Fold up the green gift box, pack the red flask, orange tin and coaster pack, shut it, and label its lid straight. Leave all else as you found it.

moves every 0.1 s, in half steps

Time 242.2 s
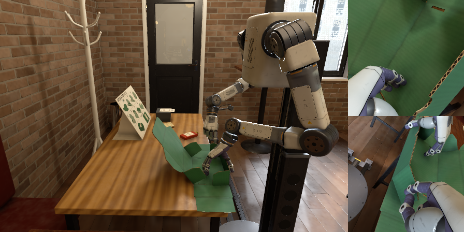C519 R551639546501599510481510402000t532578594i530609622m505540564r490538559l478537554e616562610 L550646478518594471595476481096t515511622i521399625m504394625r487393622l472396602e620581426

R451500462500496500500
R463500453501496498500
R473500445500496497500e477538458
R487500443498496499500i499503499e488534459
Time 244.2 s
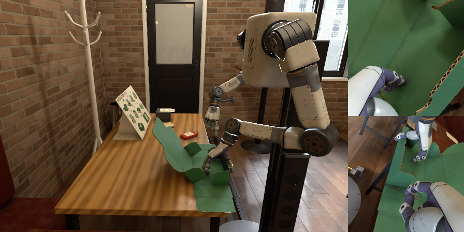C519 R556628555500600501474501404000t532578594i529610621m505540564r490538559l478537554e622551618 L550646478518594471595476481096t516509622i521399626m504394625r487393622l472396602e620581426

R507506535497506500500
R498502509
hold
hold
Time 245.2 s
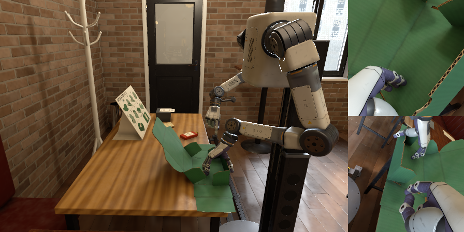C519 R557628557500600500472500404000t532578594i529610621m505540564r490538559l478537554e623547620 L550646478518594471595476481096t515509623i521399626m504394625r487393622l472396602e620581426

Lt500497501
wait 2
Rt500497504i499500500m500499501
Rt499481518i497499501m500496514r500498506l501500502
Rt493449531i494497502m499516546r499502535l502496518
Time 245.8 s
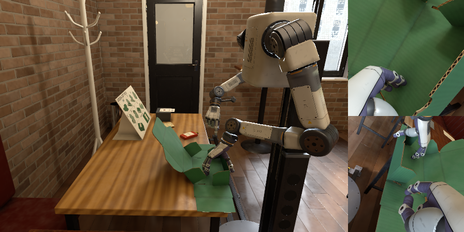C519 R557629557500600500472500404000t532573600i528610621m505538567r490537560l478537555e623547620 L550646478518594471595476481096t515512623i521399625m504394625r487393622l472396602e620581426

Rt488423525i493494503m499544557r498529559l499511545
Rt487437513i495494503m499565543r498564554l494547551
Rt488457499i498498502m499552517r498562528l492569528 Lt499497500i508511502
Rt493480496i499501500m500527502l496551505
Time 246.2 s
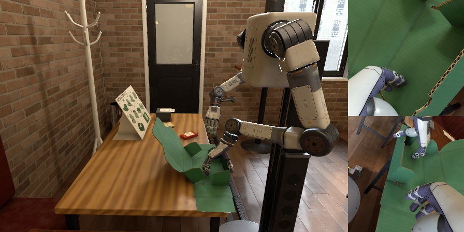C519 R557629557500600500472500404087t519498626i521605625m504596626r488589624l474577610e623547620 L551646478518594471595476481096t515510623i521399625m504394625r487393622l472396602e620581426

Rm500510499r500517497l499525493
Rr500509498l500509495 Lt500498501i507510502
hold
Lt499497501
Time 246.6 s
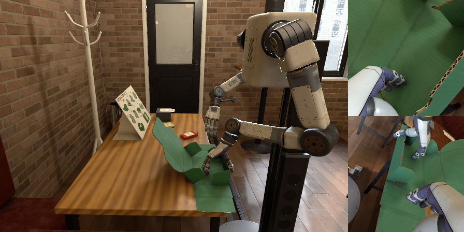C519 R557629557500600500472500404096t515488623i521603625m504606625r487607621l473601604e623547620 L550646478518594471595476481096t516511622i521399625m504394625r487393622l472396602e620581426

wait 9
Lt498497500
hold
hold
Lt498498501
hold
Lt499497501
hold
hold
hold
hold
hold
hold
hold
hold
Lt500497500
hold
hold
Lt500499501i506510502
hold
hold
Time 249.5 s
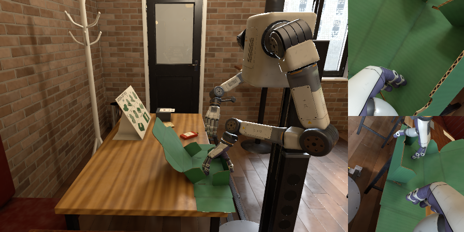C519 R557629557500600500472500404096t515488623i521603625m504606625r487607621l473601604e623547620 L550646478518594471595476481096t516511622i521399625m504394625r487393622l472396602e620581426

hold
Lt499495501
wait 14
Re515512484
Re533528462
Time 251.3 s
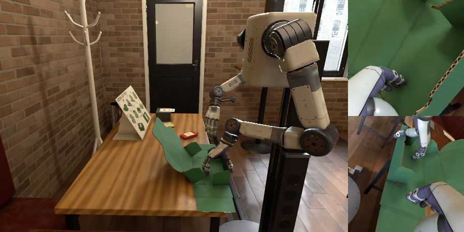C519 R556629557500600500472500404096t515488623i521603625m504606625r487607621l473601604e624548619 L550646478518594471595476481096t516509623i521399625m504394625r487393622l472396602e620581426

Re542538447
Re540540440
Re538540436
Re533540432
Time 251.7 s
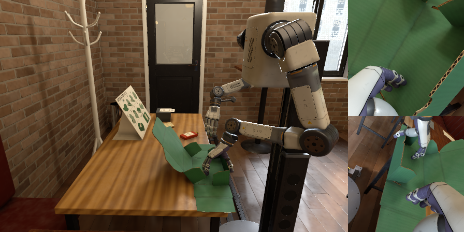C519 R557629557500600500472500404096t515488623i521603625m504606625r487607621l473601604e633556607 L550646478518594471595476481096t516509623i521399625m504394625r487393622l472396602e620581426

Re528540429
Re518528446
Lt498497501
hold
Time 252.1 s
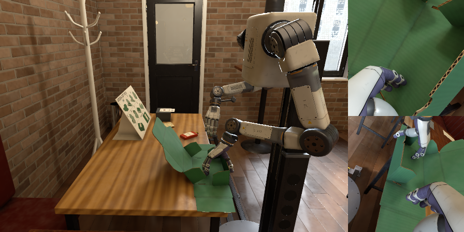C519 R557628557500600500472500404096t515488623i521603625m504606625r487607621l473601604e637561596 L550646478518594471595476481096t515510622i521399625m504394625r487393622l472396602e620581426

hold
Lt499496501
hold
hold
R496504505489510502500 L508524496
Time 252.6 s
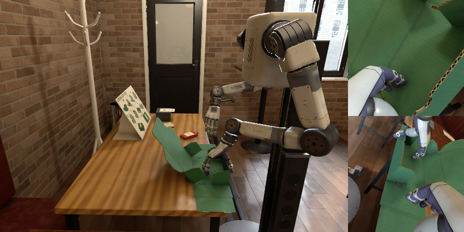C519 R556628557499600499471499404096t515488623i521603625m504606625r487607621l473601604e637561596 L550646478518594471595476481096t515510623i521399625m504394625r487393622l472396602e620581426

R498508513478520503500 L508522496
R500510517475526504500
R501508516475526504500
R501508516475528504500 Lt500497500
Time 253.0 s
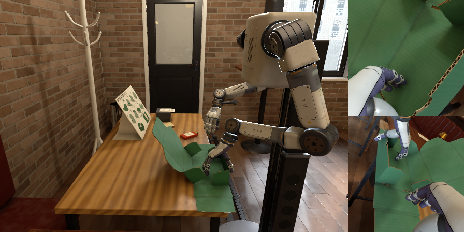C519 R557630560495598481455481413096t515488623i521603625m504606625r487607621l473601604e642559593 L551646478518594471595476481096t515509623i521398625m504394625r487393622l472396602e620581426

R501510516475528504500
R501510516475526504500
R501510516474526505500
R501510516475526504500
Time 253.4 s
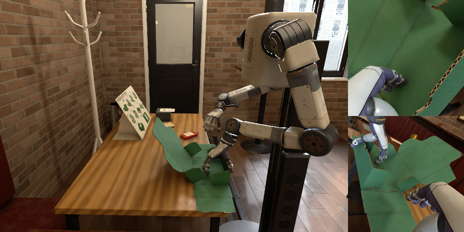C519 R557632563486593465440464429096t515488623i521603625m504606625r487607621l473601604e646560586 L551646478518594471595476481096t516508622i521398625m504394625r487393622l472396602e620581426

R500510513475526504500
R500510513475526504500
R502510514475526504500 Lt499499501
R502510514475526504500
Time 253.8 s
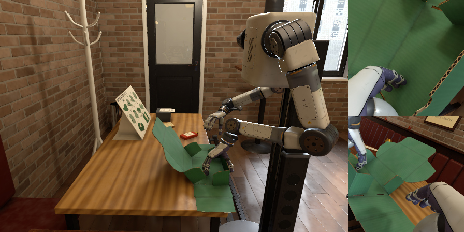C519 R558633565475584452429450450096t515488623i521603625m504606625r487607621l473601604e647562578 L550646478518594471595476481096t516510622i521398625m504394625r487393622l472396602e620581426

R500510513475526504500
R500510513475526504500e496512475
R500510513475526504500e498508486
R502512514475526504500e495510484
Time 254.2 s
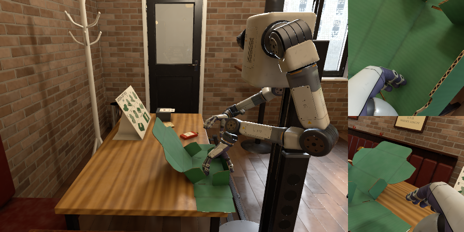C519 R558634568463573443424441474096t515488623i521603625m504606625r487607621l473601604e647565572 L551646478518594471595476481096t515510623i521398625m504394625r487393622l472396602e620581426

R502512514475526504500e492514474
R502510511475526504500e490516470
R502510511475526504500
R502512511475526504500
